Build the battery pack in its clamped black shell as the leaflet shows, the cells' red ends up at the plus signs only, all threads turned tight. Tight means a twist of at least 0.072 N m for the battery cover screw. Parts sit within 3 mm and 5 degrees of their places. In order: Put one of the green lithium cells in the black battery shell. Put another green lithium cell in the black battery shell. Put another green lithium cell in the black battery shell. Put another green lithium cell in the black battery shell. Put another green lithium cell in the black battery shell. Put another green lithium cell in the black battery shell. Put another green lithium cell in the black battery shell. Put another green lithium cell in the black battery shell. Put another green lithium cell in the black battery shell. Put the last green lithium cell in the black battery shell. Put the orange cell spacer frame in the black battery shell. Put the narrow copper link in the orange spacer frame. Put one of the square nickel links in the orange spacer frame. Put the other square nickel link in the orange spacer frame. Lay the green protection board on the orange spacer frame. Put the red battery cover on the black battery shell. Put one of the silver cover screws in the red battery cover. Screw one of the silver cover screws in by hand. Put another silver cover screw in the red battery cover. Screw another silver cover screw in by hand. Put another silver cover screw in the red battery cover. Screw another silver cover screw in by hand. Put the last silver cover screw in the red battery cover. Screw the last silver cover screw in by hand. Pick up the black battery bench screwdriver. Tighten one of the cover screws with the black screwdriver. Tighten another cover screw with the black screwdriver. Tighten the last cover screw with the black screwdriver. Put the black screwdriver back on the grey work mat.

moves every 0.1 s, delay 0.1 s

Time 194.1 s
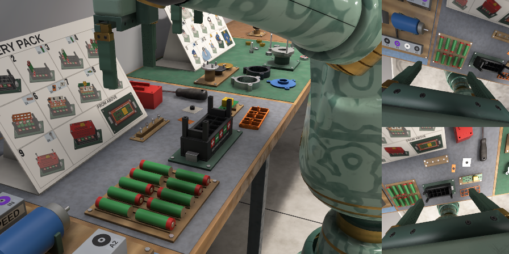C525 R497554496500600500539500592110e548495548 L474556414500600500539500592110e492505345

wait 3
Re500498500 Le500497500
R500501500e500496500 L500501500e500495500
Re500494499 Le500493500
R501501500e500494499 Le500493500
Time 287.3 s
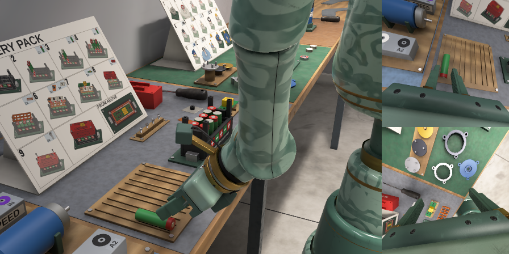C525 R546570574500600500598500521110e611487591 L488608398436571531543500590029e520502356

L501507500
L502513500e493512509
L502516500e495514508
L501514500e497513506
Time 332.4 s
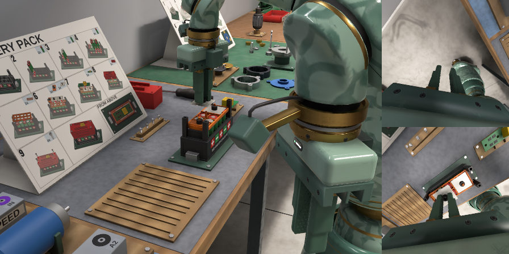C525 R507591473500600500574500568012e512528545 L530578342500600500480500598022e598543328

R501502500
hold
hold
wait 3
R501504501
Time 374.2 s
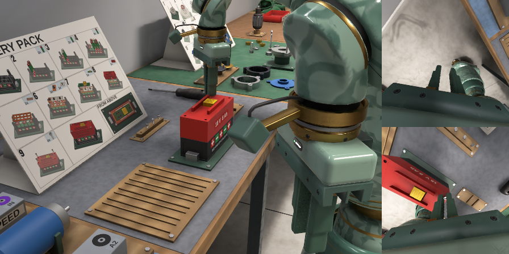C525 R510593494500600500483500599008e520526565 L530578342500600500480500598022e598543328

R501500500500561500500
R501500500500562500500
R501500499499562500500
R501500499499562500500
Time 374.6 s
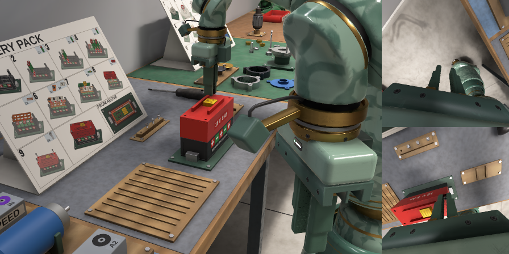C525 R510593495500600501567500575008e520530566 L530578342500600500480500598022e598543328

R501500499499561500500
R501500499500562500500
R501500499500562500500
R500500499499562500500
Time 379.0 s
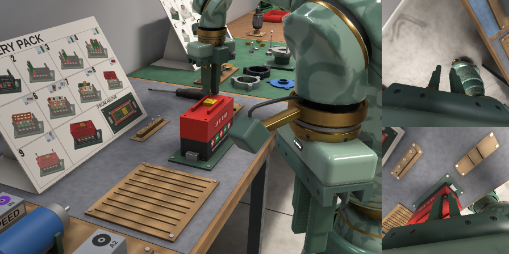C525 R510594494500600500566500575015e520530566 L530578342500600500480500598022e598543328

R501499501500438500500
R501499500500438500500
R500499500500438500500
R500500500501438500500
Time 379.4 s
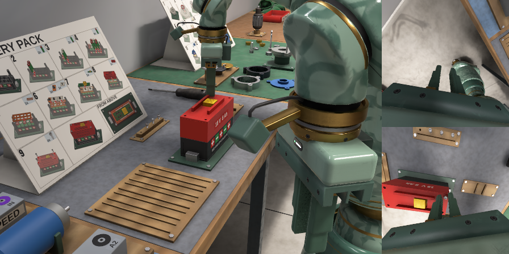C525 R511593494500600500493500600015e520527565 L530578342500600500480500598022e598543328

R500500500501452500500
R501499500500476500500
R501499500500493500500
hold
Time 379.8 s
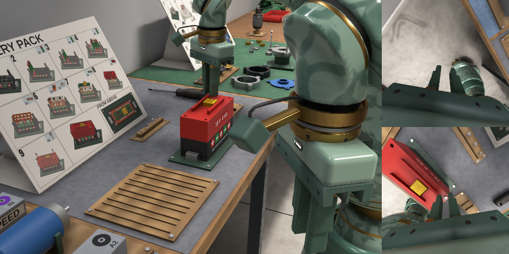C525 R511593494500600500441500581015e521524565 L530578341500600500480500598022e598543328

hold
R500500500500501500485
hold
hold
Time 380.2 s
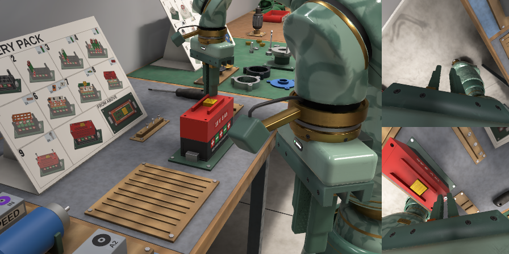C525 R510594494500600500442500581008e521524564 L530578342500600500480500598022e598543328

hold
R501499500500513500500
R501499500500537500500
R501499500499555500500
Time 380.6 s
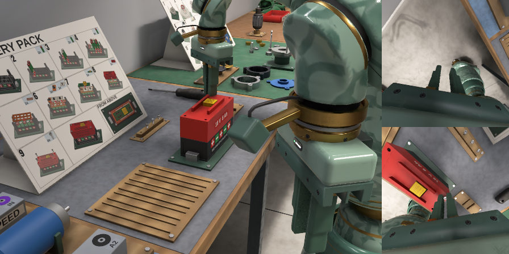C525 R510594494500600501462499593008e520525565 L530578342500600500480500598022e598543328

R501499500499561500500
R501500500500561500500
R501500500500562500500
R501500499500562500500
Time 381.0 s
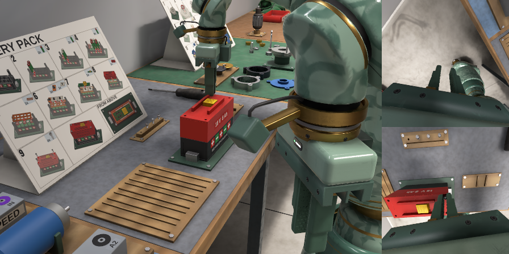C525 R510594494500600501548499588008e520529565 L530578342500600500480500598022e598543328

R501500499499562500500
R501500499499562500500
R501499499499562500500
R501499499500561500500
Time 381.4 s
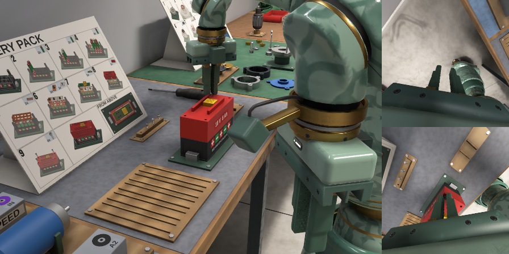C525 R511594495500600500596500528008e519532566 L530578342500600500480500598022e598543328

R500499499500561500500
R500499499500562501500
R500499499500562501500
R500499499500562501500
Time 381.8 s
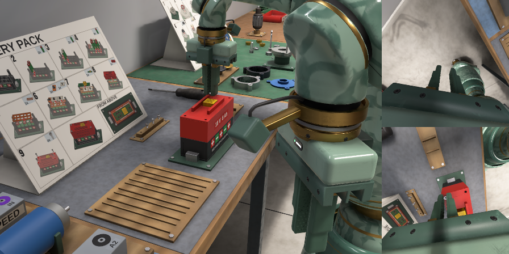C525 R511594494500600501575500434008e519538566 L530578342500600500480500598022e598543328

R500499499499562501500
R500499499499562501500
R500499499500562500500
R500499499500562500500
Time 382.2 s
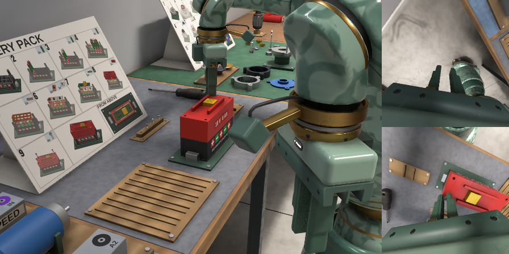C525 R511593494500600500495500400008e518543566 L530578342500600500480500598022e598543328

R500499500500561500500
R500499500500561501500
R500499500500562501500
R500499500500562500500
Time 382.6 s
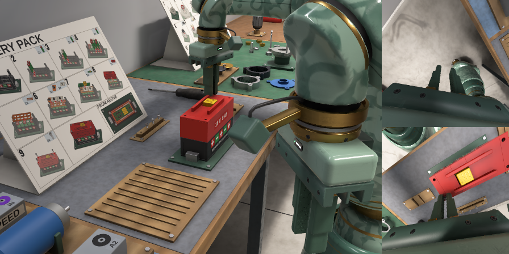C525 R511593494500600500426500433008e518548566 L530578341500600500480500598022e598543328

R500499500500562500500
R500499500500562500500
R500499500500562500500
R500499500500548500500
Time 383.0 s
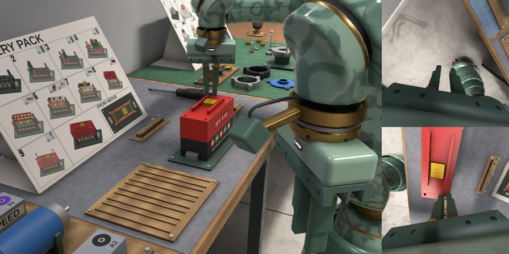C525 R510593494500600500401500517008e517554564 L530578341500600500480500598022e598543328

R501499500500524500500
hold
hold
R501499500500500500500
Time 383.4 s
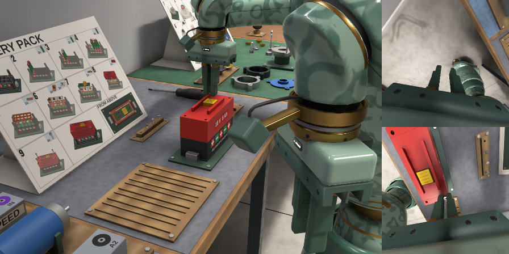C525 R510593494500600500412500547008e517558564 L530578342500600500480500598022e598543328

hold
R501499500500500500512
hold
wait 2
R500496501500499500500
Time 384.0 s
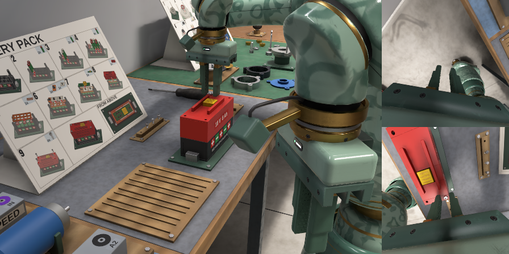C525 R510593494500600500412500547020e517558564 L530578342500600500480500598022e598543328

R499489501500498500500
R493487504500491500500
R485490508500480500500
R475494513500468500500
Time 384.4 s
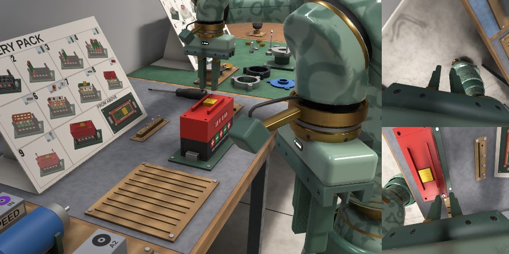C525 R508590495500600500408500539020e517555564 L530578341500600500480500598022e598543328

R465495517500456500500
R459494518500449500500
R457494518499446500500
R456496514499445501500
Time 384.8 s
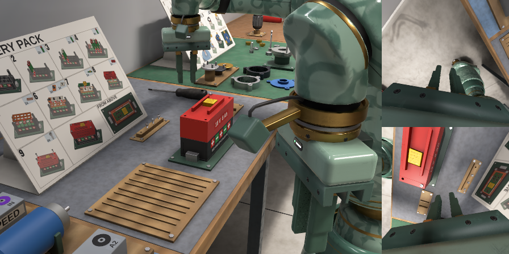C525 R491587503501600500406501466020e519544568 L530578342500600500480500598022e598543328

R455497509500444501500
R453498504500444501500
R452499502500445501500
R457502500500445501500
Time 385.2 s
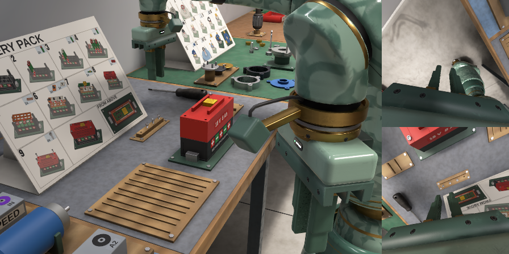C525 R471587505501600500459500409020e516538562 L530578341500600500480500598022e598543328

R464504498500445501500
R478512493500445501500
R496522487500446501500
R511529484500447501500
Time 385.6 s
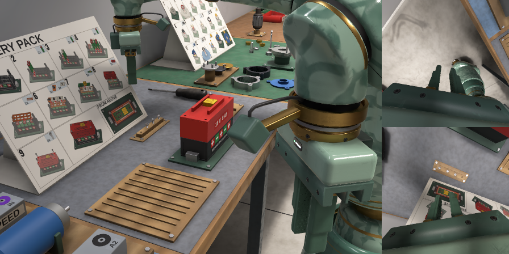C525 R462592502500600500536500407020e513537554 L530578341500600500480500598022e598543328

R519531482499449501500e499517502
R519529484499455500500
R516524487500465500500
R511518491500476500500
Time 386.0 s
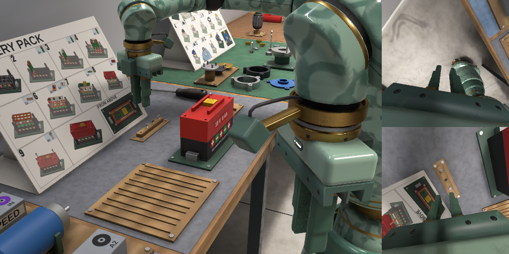C525 R469604496500600500585500447020e512542554 L530578342500600500480500598022e598543328

R506515495500487500500
R503510498500495500500
R501505500
hold
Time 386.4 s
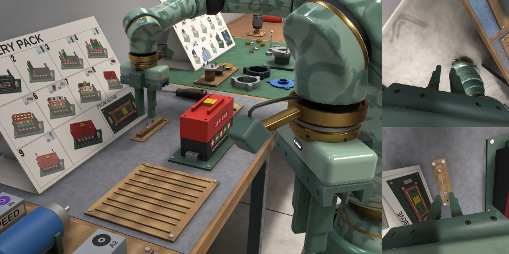C525 R471609495500600500591500458020e512544554 L530578342500600500480500598022e598543328

hold
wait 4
R501504500
R501510500
R500513500
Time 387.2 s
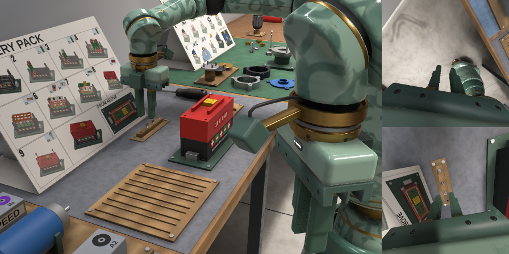C525 R471609495500600500591500458020e512545554 L530578341500600500480500598022e598543328

R500511500
R501507500
R501503500
hold
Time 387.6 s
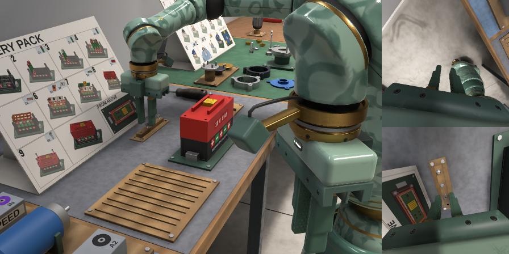C525 R471614494500600500591500458020e512548553 L530578342500600500480500598022e598543328

hold
R500499500500500500480
hold
hold
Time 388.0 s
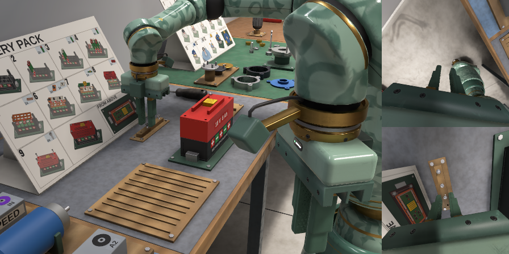C525 R470614494500600500591500458008e512548553 L530578342500600500480500598022e598543328

hold
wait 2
R501488500
R501475500500498500500
R501460500500491500500
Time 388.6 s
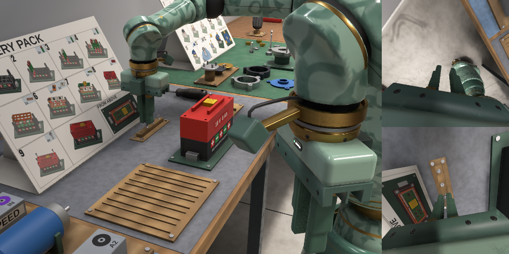C525 R471609494500600500591500459008e512545554 L530578342500600500480500598022e598543328

R500451500500481500500
R501446499500467500500
R503447497500454499500
R509455490500447499500
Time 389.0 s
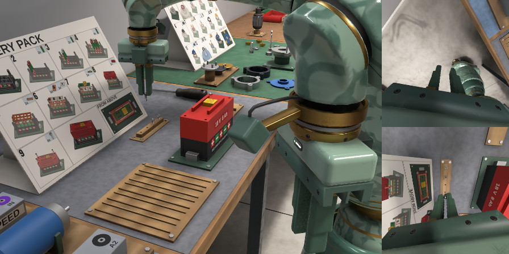C525 R471588494500600500600500502008e514531553 L530578342500600500480500598022e598543328

R517465482500445500500
R527479472500444500500
R535490464500444500500
R539497459500444500500
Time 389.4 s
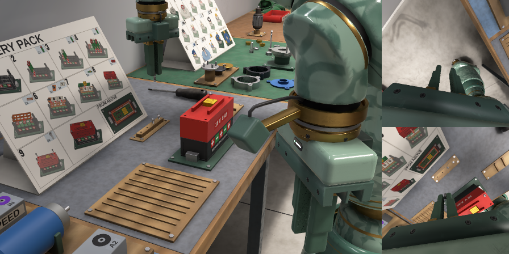C525 R479578485500600500574500567008e514523550 L530578342500600500480500598022e598543328

R541499458500444499500
R541500458500445499500
R540500459499446500500
R535501464499452500500
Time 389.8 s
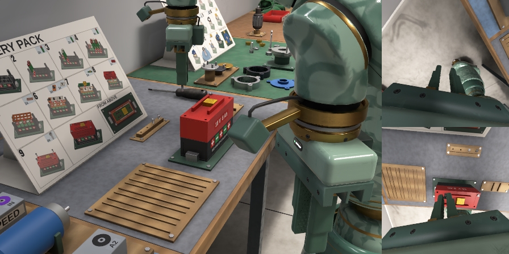C525 R498578466500600500493500600008e513519537 L530578341500600500480500598022e598543328

R529504471500458500500
R518512482500464500500
R508520491500470499500
R502520498500480499500
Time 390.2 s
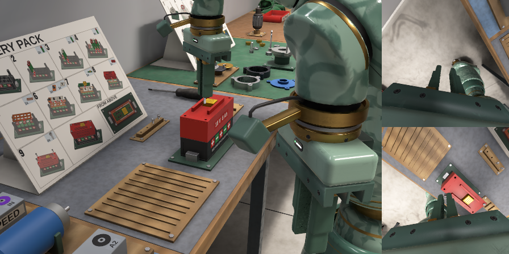C525 R507582458500600500446499584008e512519530 L530578341500600500480500598022e598543328

R501515500500489500500
R501507500
hold
R500500501
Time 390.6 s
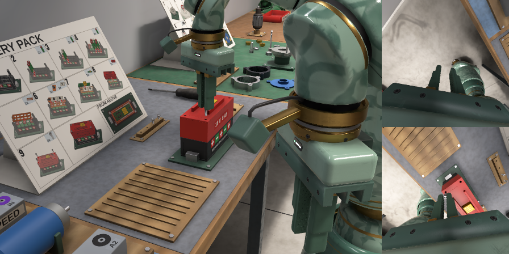C525 R507587457500600500435500576008e511522529 L530578341500600500480500598022e598543328

hold
hold
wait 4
R501502500e498507502
R501504500e498507502
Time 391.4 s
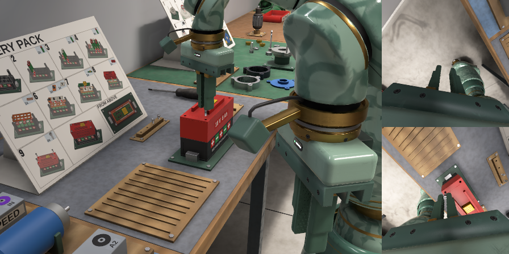C525 R507587457500600500435500576008e511522529 L530578341500600500480500598022e598543328

R501505500
R500504500
R500504500
R501503500
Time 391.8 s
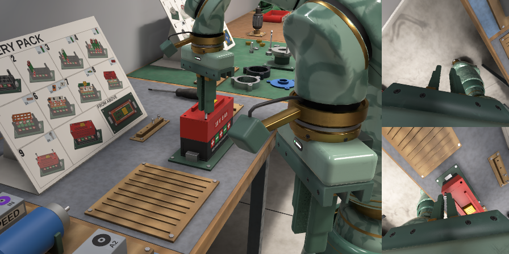C525 R507589457500600500435500576008e511524529 L530578342500600500480500598022e598542328

R501503501
R501503501
R500502500
hold
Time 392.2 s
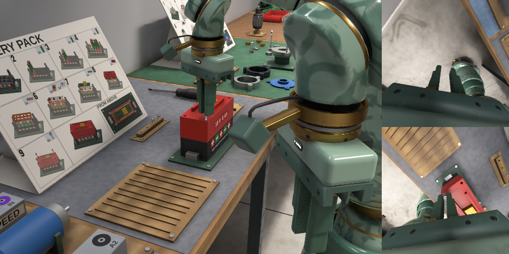C525 R507591457500600500435500576008e510525529 L530578342500600500480500598022e598542328

hold
hold
R501501501
R500503500
R500505500
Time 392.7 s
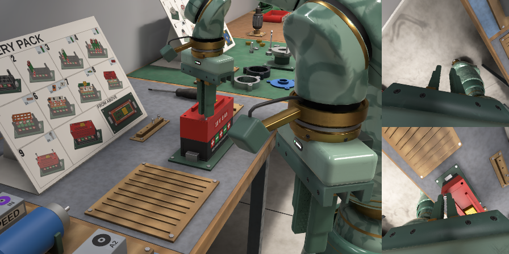C525 R507592457500600500435500576008e510526529 L530578342500600500480500598022e598542328

R500506500499504500500
R501504500499525500500
R501501500500547500500
R501500500500559500500
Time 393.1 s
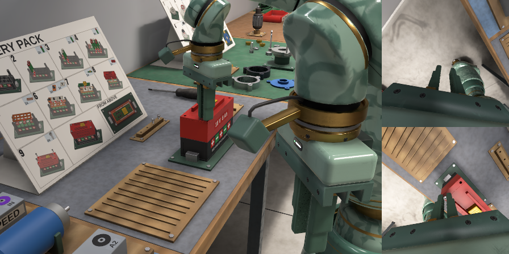C525 R507593457500600500464500593008e510528529 L530578342500600500480500598022e598542328

R501500500500561500500
R501500500500562500500
R501500500499562500500
R501500500499562500500e497515502
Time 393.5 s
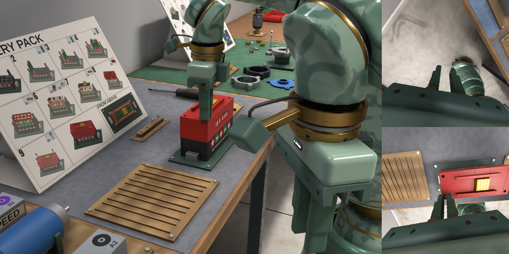C525 R507593457500600501541500591008e509530529 L530578342500600500480500598022e598542328

R501500500500562500500
R501500500500562500500
R501500500499562500500
R501500500499562500500
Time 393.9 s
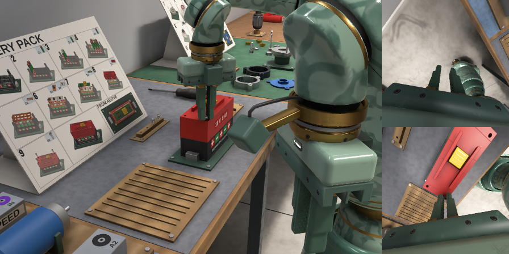C525 R507593457500600500599500514008e508536530 L530578341500600500480500598022e598543328

R501500500500561500500
R501500500500561500500e499516499
R501500500500562500500
R501500500500562500500
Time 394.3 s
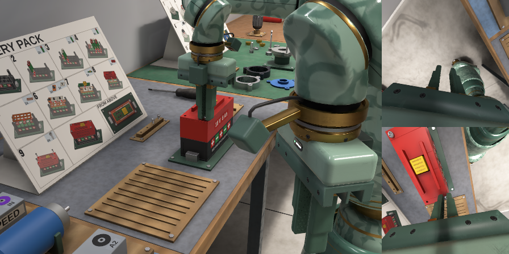C525 R507593457500600500573500432008e508542530 L530578341500600500480500598022e598542328

R501500500500562500500
R501500500500562500500
R501500500500562500500e500519498
R501500500500561500500
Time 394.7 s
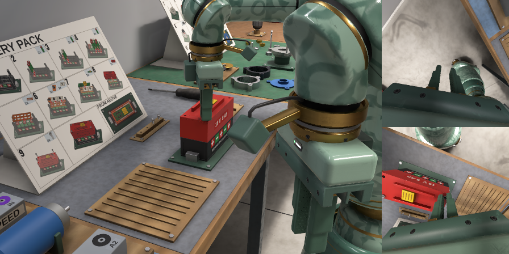C525 R507593457500600500492500400008e508549529 L530578341500600500480500598022e598542328

R501500500500561500500
R501500500500562500500e501511498
R500499500500562500500e500504500
R500499500500562500500e500502500
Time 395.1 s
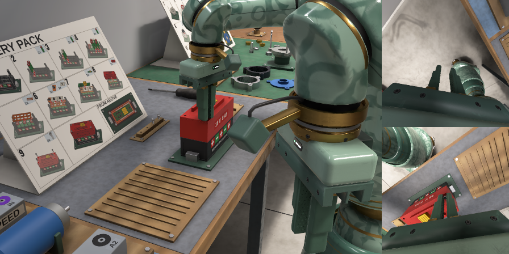C525 R507593457500600500424500435008e508553528 L530578341500600500480500598022e598542328

R500499500500561500500e500503500
R501499500500561501500
R501499500500558501510
R501499500500537500507
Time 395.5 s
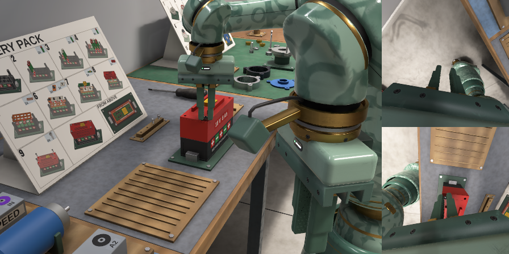C525 R506593457500600500402500518008e508555528 L530578341500600500480500598022e598543328

R501499500500514500500
hold
R500500500500496500500
R500500500500475500500
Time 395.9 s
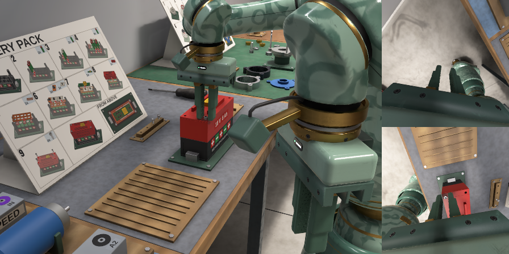C525 R507593457500600500408500538015e508557527 L530578341500600500480500598022e598543328

R500500500499452500500
R500500500499440499500
R500500500500438500500
R500500500500439500500
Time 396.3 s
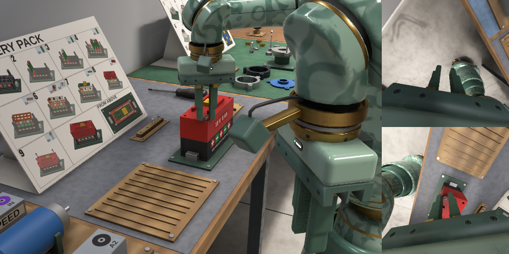C525 R506593457500600500407500462015e508551528 L530578342500600500480500598022e598543328

R501500501500439500500e500486503
R500500501500438500500
R500500500500438500500
R501499500500438500500
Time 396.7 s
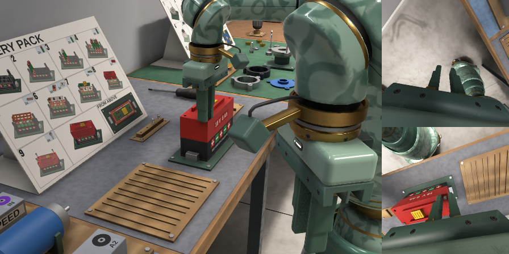C525 R506593457500600500472500404015e508544529 L530578342500600500480500598022e598542328

R501499500499439500500
R500499500499439500500
R500500500500438500500e501489500
R501499500500438500500
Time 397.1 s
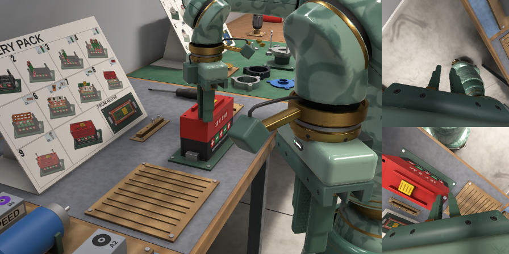C525 R506593457500600500547500412015e508539530 L530578342500600500480500598022e598542328

R501499500500438500500
R500499501500438500500
R500500501500438500500
R500500500500439500500
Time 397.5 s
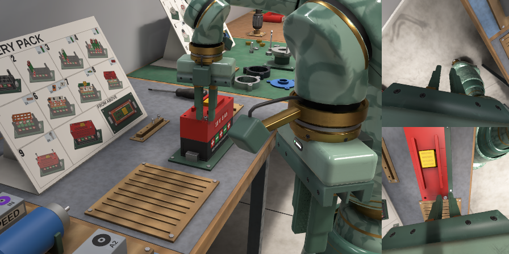C525 R506594457500600500598500483015e508534529 L530578342500600500480500598022e598542328

R501499500500439500500
R501499500500438500500
R500499500500438500500e501495500
R500500500500438500500
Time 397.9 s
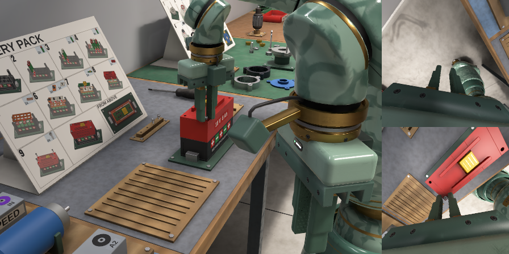C525 R507594457500600500567500574015e509529529 L530578341500600500480500598022e598542328

R500500501500438500500
R501499501500438500500
R501499500500439500500
R500500500500439500500
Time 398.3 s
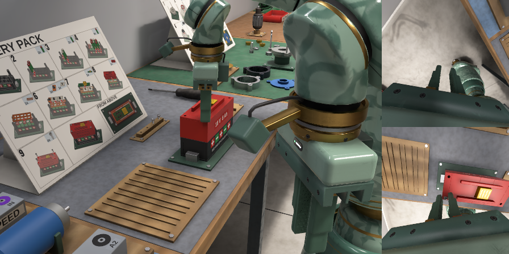C525 R507594457500600500495500600015e510526529 L530578342500600500480500598022e598543328

R500499500500442500500
R500499500500463500500
R501499500500486500500
hold
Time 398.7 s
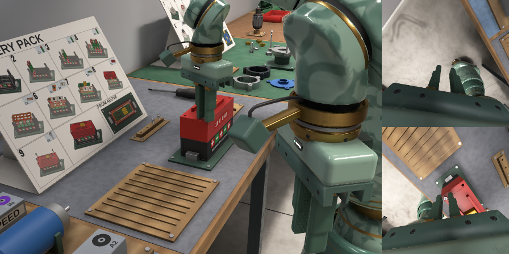C525 R507594457500600500435500576015e511524528 L530578341500600500480500598022e598543328

hold
R500500501500500500485
hold
hold
